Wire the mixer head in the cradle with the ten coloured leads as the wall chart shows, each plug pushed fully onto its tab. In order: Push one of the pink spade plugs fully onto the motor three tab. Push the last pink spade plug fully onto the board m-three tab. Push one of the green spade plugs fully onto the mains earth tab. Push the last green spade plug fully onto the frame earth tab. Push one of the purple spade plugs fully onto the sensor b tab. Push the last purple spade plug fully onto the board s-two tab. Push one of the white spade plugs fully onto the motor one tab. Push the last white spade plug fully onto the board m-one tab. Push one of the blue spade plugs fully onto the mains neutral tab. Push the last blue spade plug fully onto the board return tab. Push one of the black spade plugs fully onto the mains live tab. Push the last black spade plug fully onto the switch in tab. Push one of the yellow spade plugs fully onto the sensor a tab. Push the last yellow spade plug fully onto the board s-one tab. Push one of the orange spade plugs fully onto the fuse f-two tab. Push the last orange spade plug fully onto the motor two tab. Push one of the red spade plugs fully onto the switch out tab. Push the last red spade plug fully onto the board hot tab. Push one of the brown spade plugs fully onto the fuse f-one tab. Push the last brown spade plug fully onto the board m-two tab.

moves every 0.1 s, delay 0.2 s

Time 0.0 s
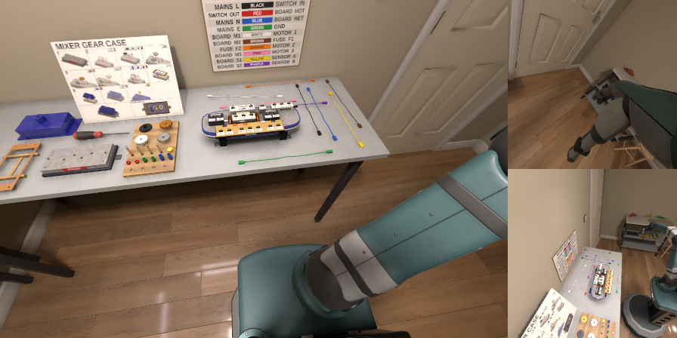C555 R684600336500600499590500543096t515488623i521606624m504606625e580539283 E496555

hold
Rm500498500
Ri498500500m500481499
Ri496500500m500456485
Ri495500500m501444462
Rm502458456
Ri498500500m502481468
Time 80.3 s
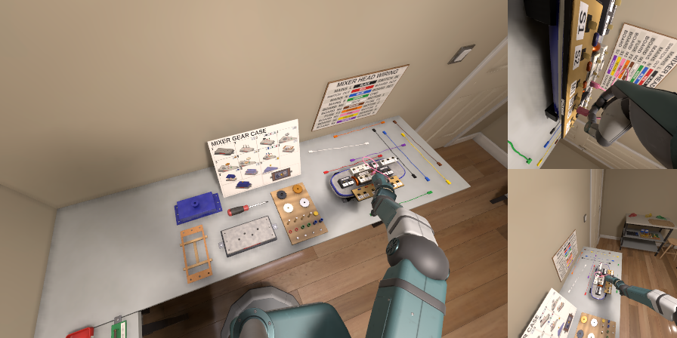C558 R656701360587543525470506595000t517542606i519552608m507546562e586613267 E582558

hold
R499505499
R499508498
R499510498
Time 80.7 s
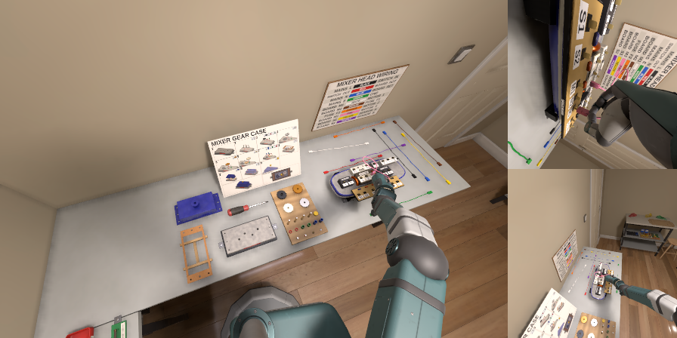C558 R656701360587543525470506595000t517542606i519552608m507546562e586613267 E582558

R500512498
R500514498
R500516497
hold
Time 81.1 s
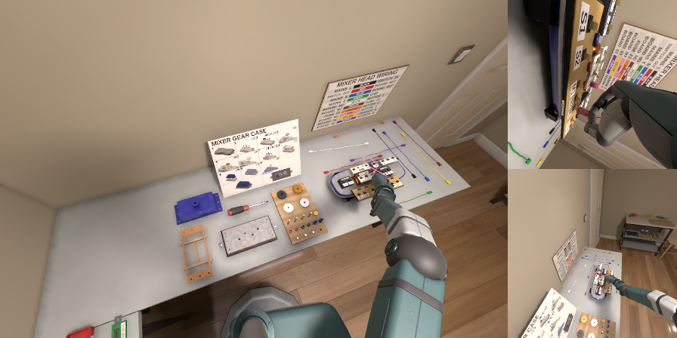C558 R656701361587542526470505595000t517542606i519552608m507546562e587613268 E582558

hold
R500519497
R500521497
R499523496
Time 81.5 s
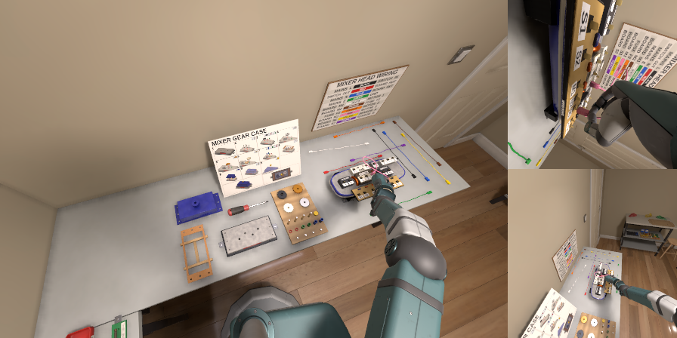C558 R657701361587542526470505595000t517542606i519552608m507546562e587614268 E582558

R500525496
hold
R500525496
hold
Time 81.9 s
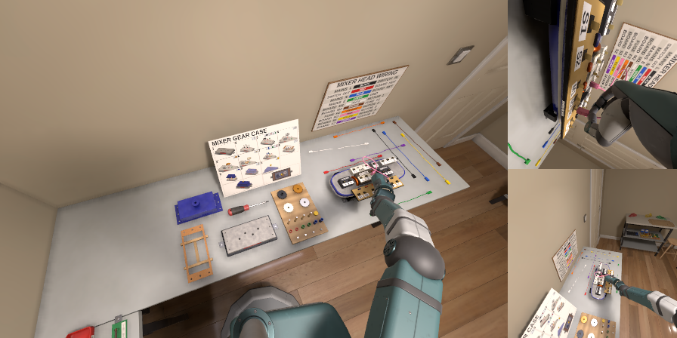C558 R657702362587542526470504595000t517542606i519552608m507546562e587615268 E582558

hold
R499525495
R498525495
hold
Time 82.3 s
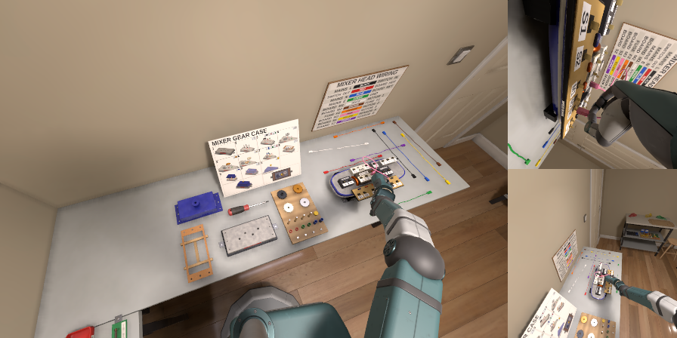C558 R657702362587542526470504595000t517542606i519552608m507546562e587615268 E582558

hold
R502525496
R503525497
R503525497
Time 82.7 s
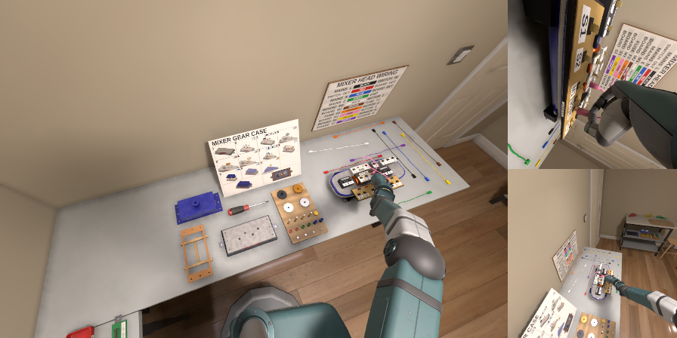C558 R656702362587542526469504595000t517542606i519552608m507546562e587614268 E582558

R501525496497500501500
R499525495
R497525493
R497524493t506525479
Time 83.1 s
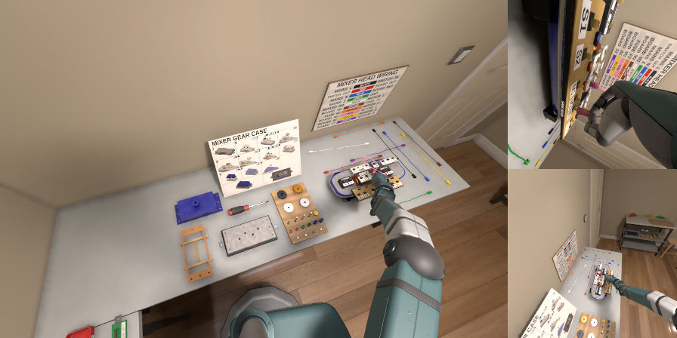C558 R657702362587542526470504595000t517542606i519552608m507546562e587615268 E582558

hold
R501525495
R503525496
R503525496
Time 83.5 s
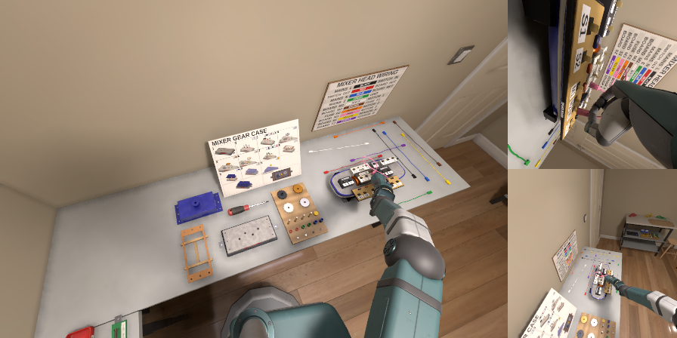C558 R656702362587542526469504595000t517543606i519552608m507546562e587614268 E582558

hold
R500524494
R498524493
hold
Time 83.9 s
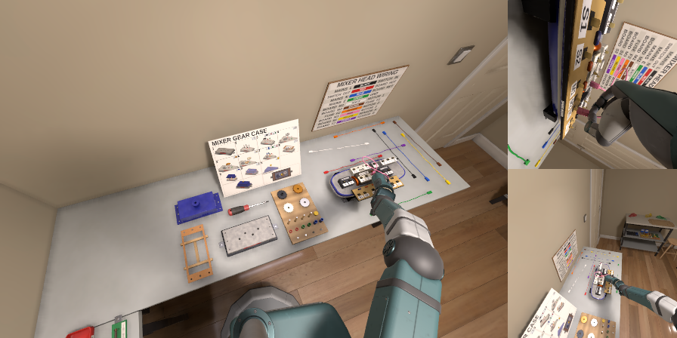C558 R657702362587542526470504595000t517543606i519552608m507546562e587615268 E582558

hold
hold
R500518496
R500512497
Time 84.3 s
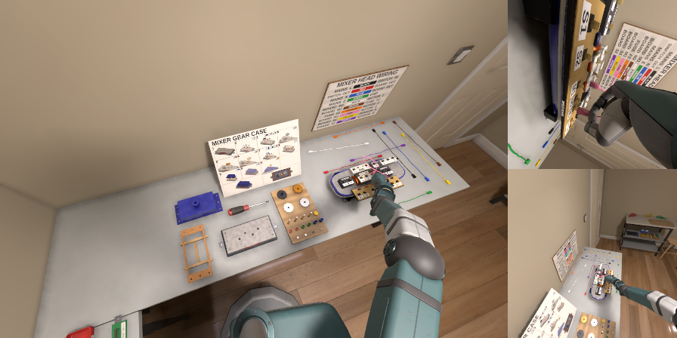C558 R657702362587542526470504595000t517543606i519552608m507546562e587615268 E582558

R500506499
R500499500
R500494500
R501490501
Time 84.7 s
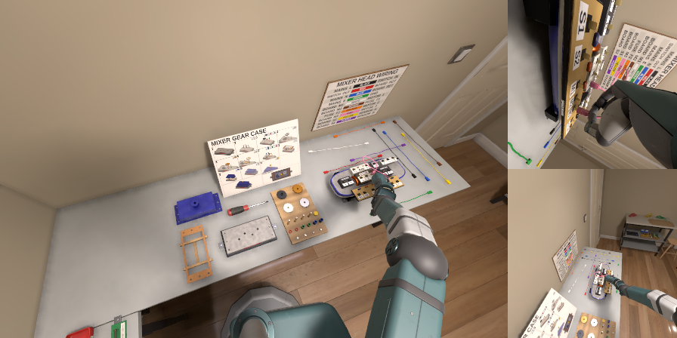C558 R656701360586544525469506595000t517542606i519552608m507546562e586612267 E582558

R500492501500500500500t505523482i506478481
Rt504520486i505481485m500500499
Rt503516489i504484488m500500498
R501500499t503513492i503487491m500500499
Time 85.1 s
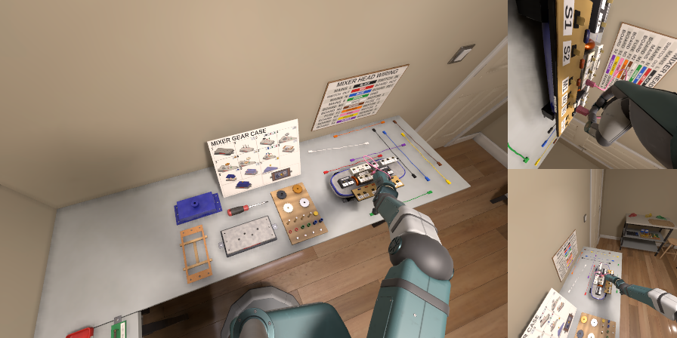C558 R656698361586544525469506595000t517542606i519552608m507546562e586610267 E582558

hold
Rm500500501
Rm500500502
hold
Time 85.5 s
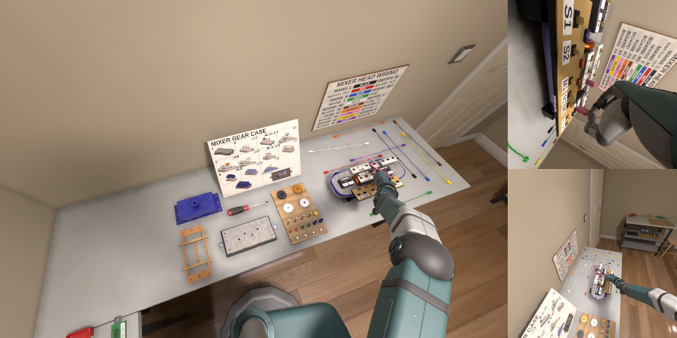C558 R656698361586544525469506595000t517542606i519552608m507546561e586609267 E582558

hold
hold
R500503498501501500500
R500506497502501501500
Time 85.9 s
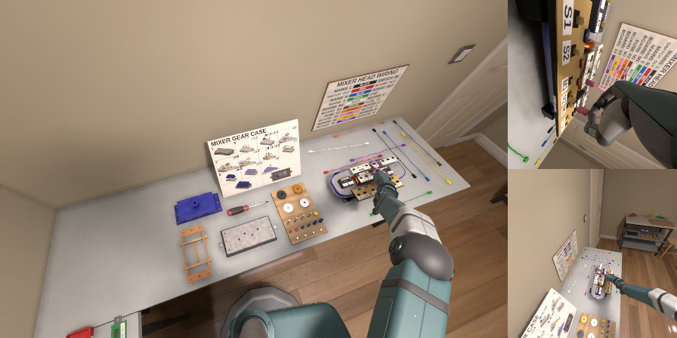C558 R656698361586544525469506595000t517542606i519552608m507546562e586609267 E582558

R500505498502501501500
R500502499
R500503499
R500505500
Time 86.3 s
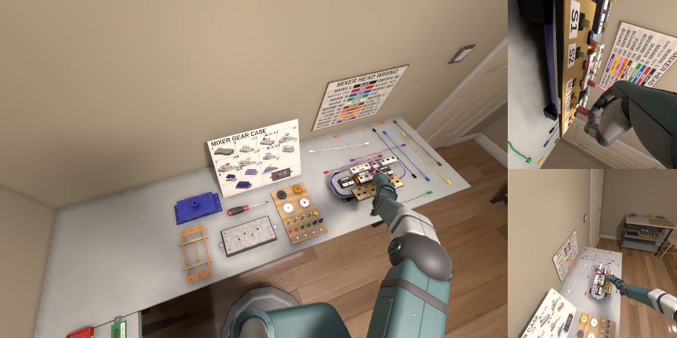C558 R656700360586544525470504595000t517542606i519552608m507546562e586610267 E582558

R500506500
R500506500
Rt503515491i503485490
Rt503517488i504483487
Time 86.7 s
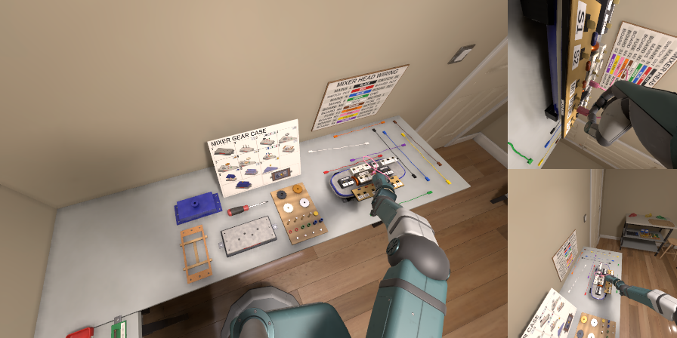C558 R656701360586544525470504595000t517542606i519552608m507546562e586612267 E582558

Rt504520486i505481485m500499500
Rt504522483i505479482
Rt505524481i506477480
Rt506526478i507475477
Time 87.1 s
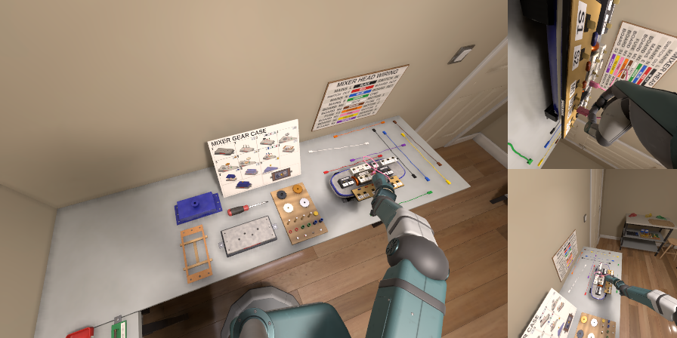C558 R656701360586544525470503595000t517542606i519552608m507545563e586613267 E582558

hold
R500507499
R500509499
R500511499
R501513499
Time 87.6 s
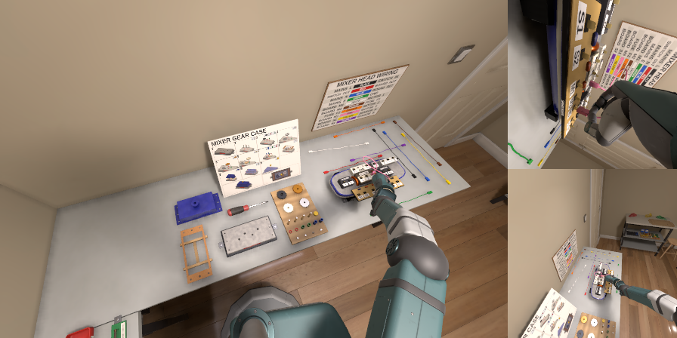C558 R656701360586543525470503595000t517542606i519552608m507545562e586613267 E582558

R500515498
R500517498
hold
Rt506525479
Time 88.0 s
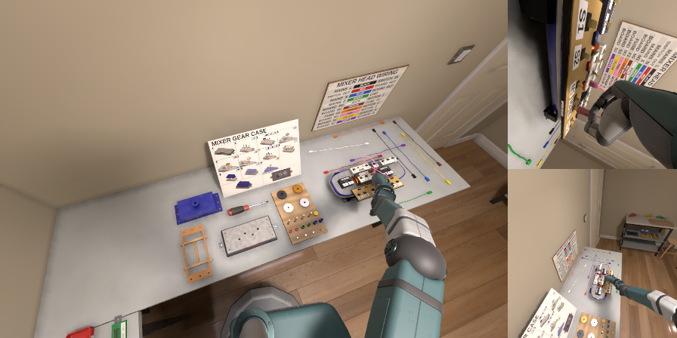C558 R657701361587543526470503595000t517542606i519552608m507545562e587614268 E582558

hold
hold
R501519496
R501521495
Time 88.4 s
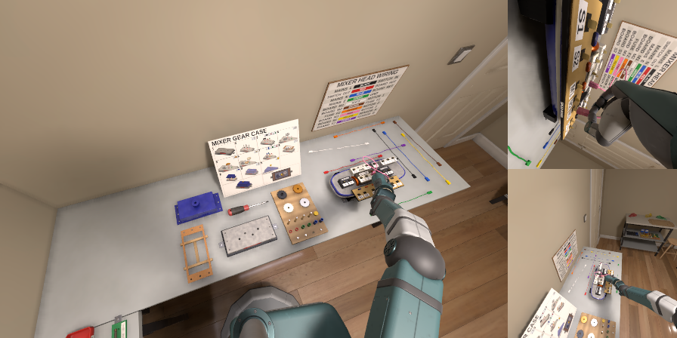C558 R657701362587543526470502595000t517542606i519552608m507545562e587614268 E582558

R501523495
R501524495
hold
hold
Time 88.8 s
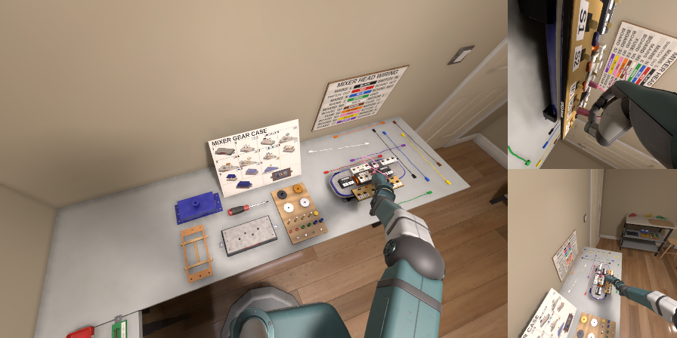C558 R657702362587542526470502596000t517542606i519552608m507545562e587615268 E582558

R500524495
R499524494
hold
hold
R504524496i507475478
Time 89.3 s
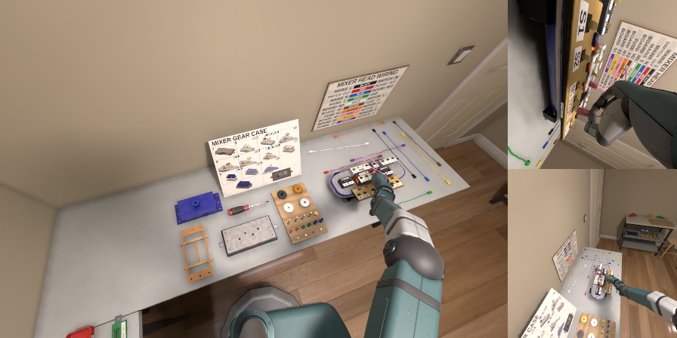C558 R657702362587542526470502595000t517543606i519552608m507545562e587615268 E582558

R507524497
hold
hold
R499524494
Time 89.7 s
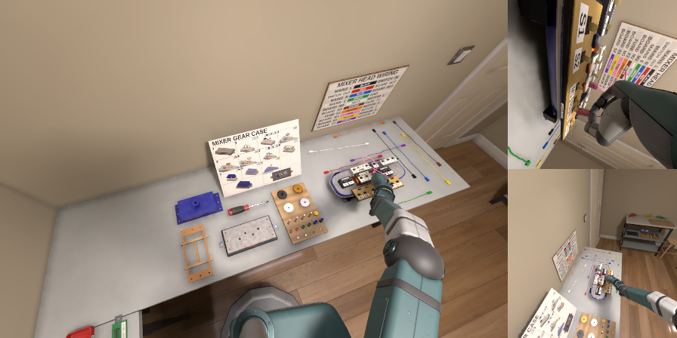C558 R657702362587542526470502596000t517543606i519552608m507545562e588615268 E582558

R496524493
hold
R495524495
R497524496
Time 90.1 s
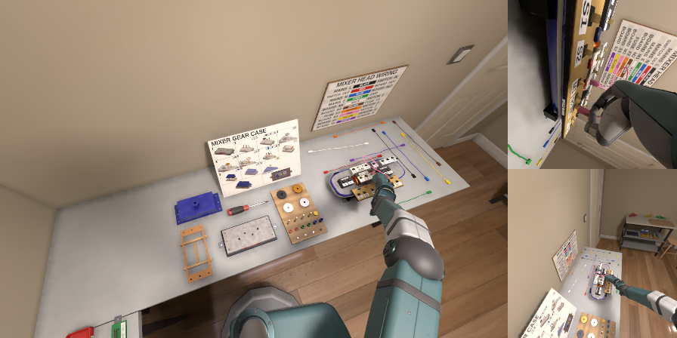C558 R657702362587542526471502596000t517543606i519552608m507545562e587616268 E582558

R500524496
hold
hold
R498523492
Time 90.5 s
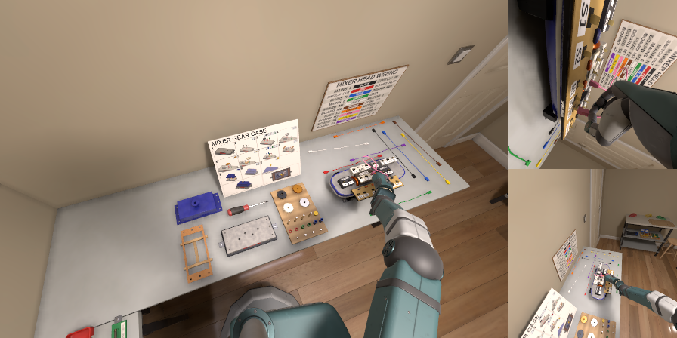C558 R658702362587542526471502596000t517543606i519552608m507545562e587616268 E582558

R497523492
hold
hold
hold
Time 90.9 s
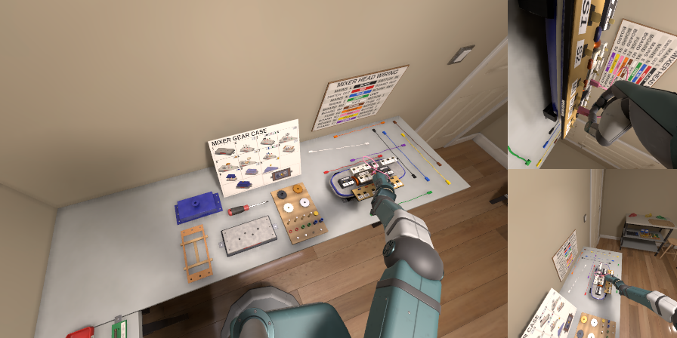C558 R658702362587542526471502596000t517543606i519552608m507545562e587616268 E582558

R497517495
R498511496
R499505498
R500499500
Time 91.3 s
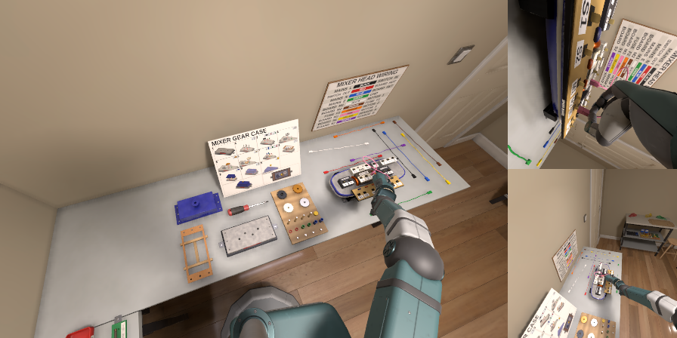C558 R658702362587543526471502596000t517543606i519552608m507545562e587615268 E582558

R500494501
R501491501
R501492501t505523482i506477481m500501500
Rt504519486i505480485m500501498
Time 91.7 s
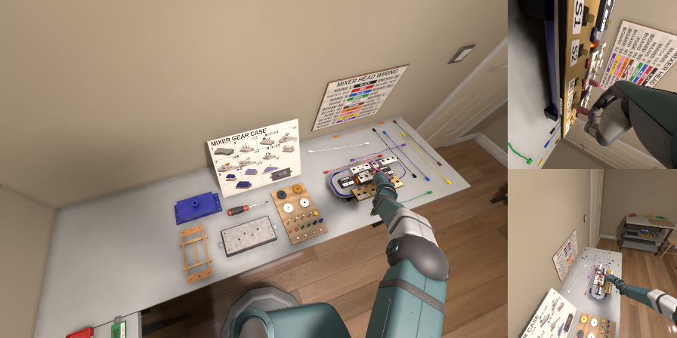C558 R657700361586544525471504595000t517543606i519552608m507545562e586612267 E582558

Rt503516489i504483488
Rt503513492i503486491
Rm500500501
hold
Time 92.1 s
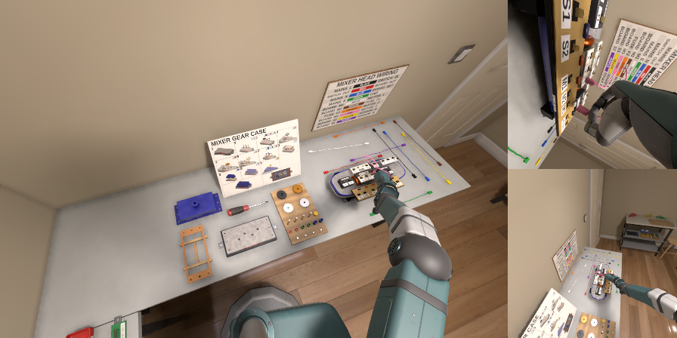C558 R657698361586544525470504595000t517542606i519552608m507546561e586611267 E582558

hold
hold
hold
R497504495510499489500
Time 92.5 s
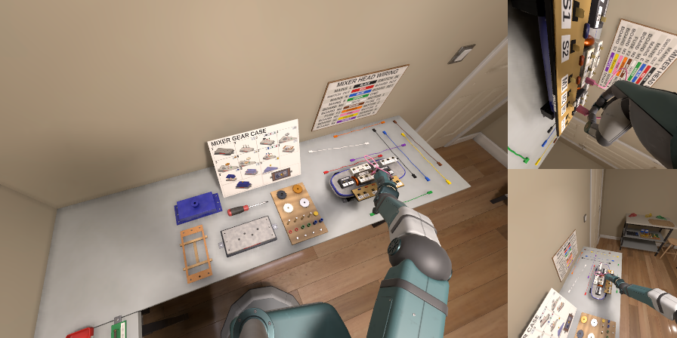C558 R657698361586544525470504595000t517542607i519552609m507546562e586611267 E582558

R494506492519498480500
R494505493515499484500t503515490i503485489m500499501
R497502497t503517488i504483487
R499502499
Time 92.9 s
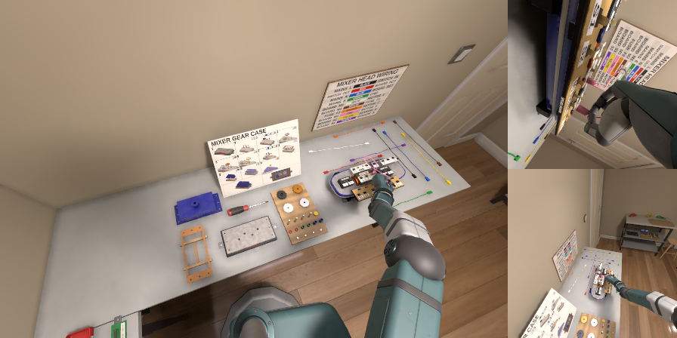C558 R656699359592524532469494595000t517542607i519552609m507546562e586619267 E582558

R500505499t503513491i503486490
R500507500
R500506500
R500505499500500500500t503516489i504484488
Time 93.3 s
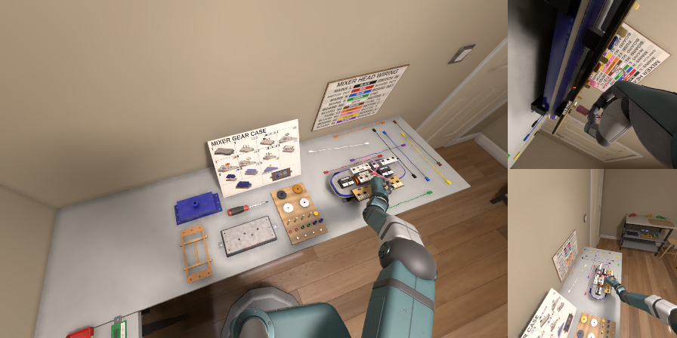C558 R656700359592521533468492595000t517542607i519552609m507545563e586620267 E582558

R500505499t504519487i505482486
Rt504521484i505480483
Rt505523482i506478481
Rt505525479i506476478
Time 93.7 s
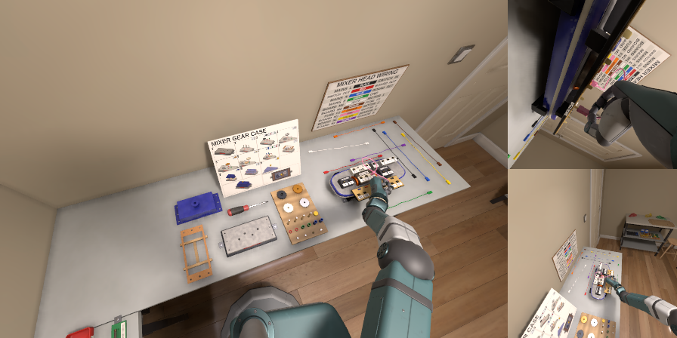C558 R656701359592520533468492594000t517542607i519552609m507545563e586622267 E582558

Rt506526478i507475477
hold
R500507500
R500509500
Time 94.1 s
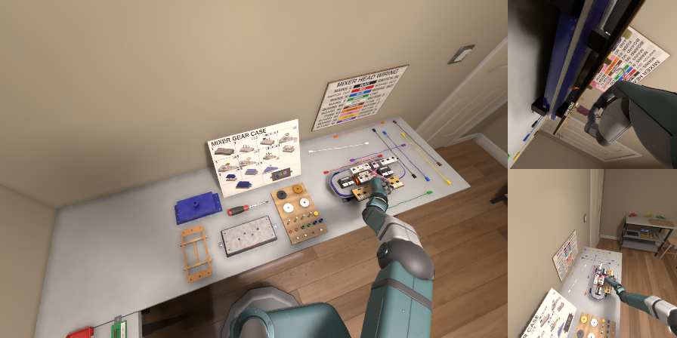C558 R656701360592520533468492594000t517542607i519552609m507545563e586622267 E582558

R500511500
R500513499
R500515499
R500516499
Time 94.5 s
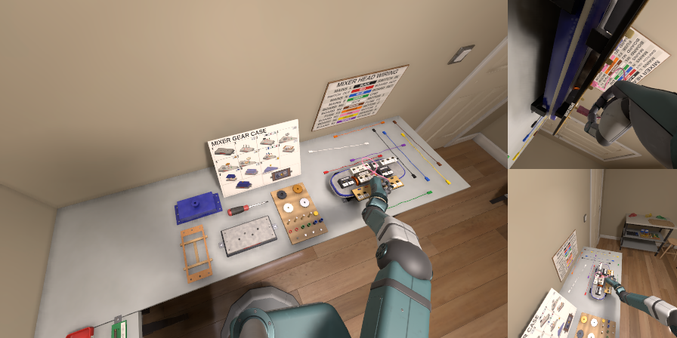C558 R656701360592520533468491594000t517542607i519552609m507545563e586624267 E582558

R499516498
hold
hold
R498518496
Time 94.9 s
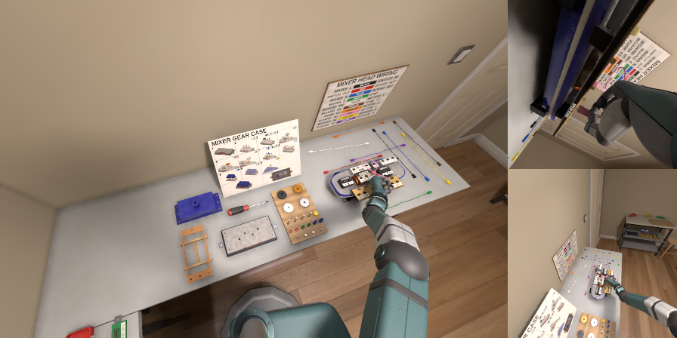C558 R657701361592519533468491594000t517543607i519552609m507545563e586625267 E582558

R498520496
R497522496
R497524495i507474476
R497524495t506526477
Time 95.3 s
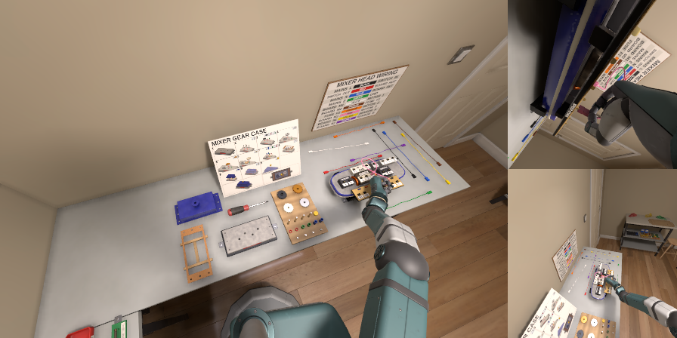C558 R657701361592519533468490594000t517543607i519553609m507545563e586625267 E582558

hold
R496524495
Ri507473475
hold
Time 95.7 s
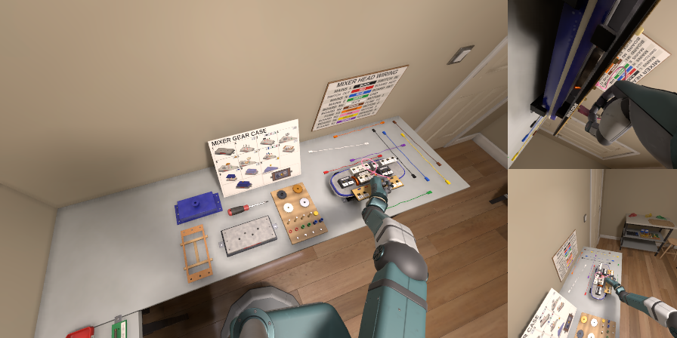C558 R658701361593519533468490594000t516544607i519553609m507545563e586626267 E582558

R495524494i507472474
R494526494
R494527494t507526476
hold
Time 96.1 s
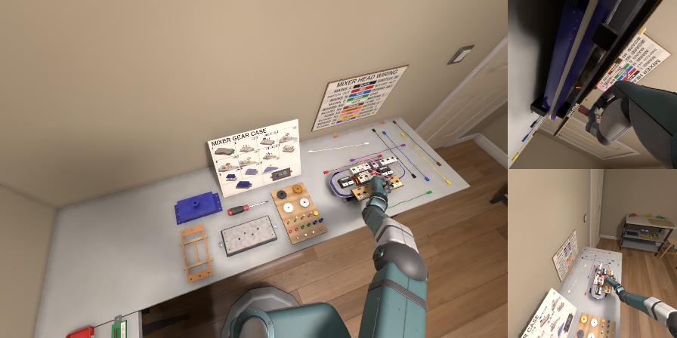C558 R658702361593518533468490594000t515544607i519554610m507545563e586627267 E582558

R493526493i508471473
hold
hold
Ri508470472
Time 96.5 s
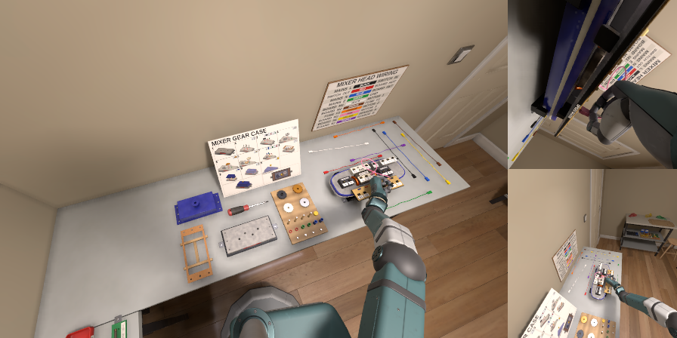C558 R658702362593518533468490594000t514546608i518555610m507545563e586627267 E582558

hold
hold
hold
hold
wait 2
